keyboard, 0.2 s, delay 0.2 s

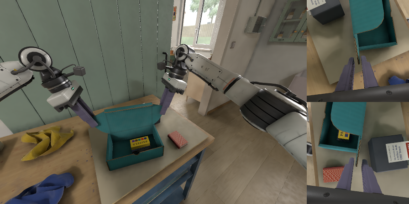R 40 300 430, -31 95 -10, -29 0 96, 20. L -243 297 344, 31 95 10, 29 0 -96, 18. Base. Camera 451, 0 51 86, 100 0 0

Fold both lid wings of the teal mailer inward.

R> f1 s1 x20 L> x18
